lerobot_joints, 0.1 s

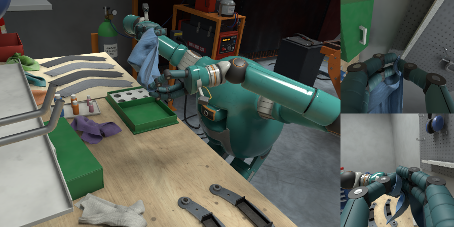R joints 138 85 -75 121 -141 5 -5, 477 -1 424, 41 89 17, 91 -41 -4, 0, tips 0 -6 143, 12 6 145, -12 7 145. L joints 139 93 -78 126 -122 46 90, 576 147 329, 89 -41 -18, 32 31 89, 0, tips 0 6 143, 12 -9 146, -12 -9 145. Torso joints 374. Base. Camera 978 697 654, -56 -66 -51, -79 61 7
{"right_j1.pos": 138.3, "right_j2.pos": 85.4, "right_j3.pos": -74.8, "right_j4.pos": 121.4, "right_j5.pos": -140.6, "right_j6.pos": 4.9, "right_j7.pos": -4.8, "right_grip.pos": 0, "right_thumb_x.pos": 0.0, "right_thumb_y.pos": -6.1, "right_thumb_z.pos": 143.4, "right_index_x.pos": 11.5, "right_index_y.pos": 6.3, "right_index_z.pos": 144.8, "right_middle_x.pos": -11.5, "right_middle_y.pos": 7.3, "right_middle_z.pos": 145.2, "left_j1.pos": 139.1, "left_j2.pos": 92.9, "left_j3.pos": -77.8, "left_j4.pos": 125.7, "left_j5.pos": -121.9, "left_j6.pos": 45.8, "left_j7.pos": 89.8, "left_grip.pos": 0, "left_thumb_x.pos": 0.0, "left_thumb_y.pos": 5.8, "left_thumb_z.pos": 143.3, "left_index_x.pos": 11.5, "left_index_y.pos": -9.1, "left_index_z.pos": 145.7, "left_middle_x.pos": -11.5, "left_middle_y.pos": -8.6, "left_middle_z.pos": 144.8, "t1.pos": 373.9, "forward.pos": 0.0, "left.pos": 0.0, "turn_left.pos": 0.0}

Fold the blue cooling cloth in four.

{"right_j1.pos": 126.9, "right_j2.pos": 83.2, "right_j3.pos": -61.3, "right_j4.pos": 123.1, "right_j5.pos": -136.9, "right_j6.pos": 11.3, "right_j7.pos": -5.7, "right_grip.pos": 0, "right_thumb_x.pos": 0.0, "right_thumb_y.pos": 1.6, "right_thumb_z.pos": 140.0, "right_index_x.pos": 11.5, "right_index_y.pos": 0.2, "right_index_z.pos": 142.2, "right_middle_x.pos": -11.5, "right_middle_y.pos": 1.6, "right_middle_z.pos": 142.6, "left_j1.pos": 139.3, "left_j2.pos": 92.7, "left_j3.pos": -78.0, "left_j4.pos": 125.4, "left_j5.pos": -120.8, "left_j6.pos": 46.1, "left_j7.pos": 88.9, "left_grip.pos": 0, "left_thumb_x.pos": 0.0, "left_thumb_y.pos": -2.2, "left_thumb_z.pos": 139.5, "left_index_x.pos": 11.5, "left_index_y.pos": -2.0, "left_index_z.pos": 142.8, "left_middle_x.pos": -11.5, "left_middle_y.pos": -3.0, "left_middle_z.pos": 143.1, "t1.pos": 374.9, "forward.pos": 0.0, "left.pos": 0.0, "turn_left.pos": 0.0}
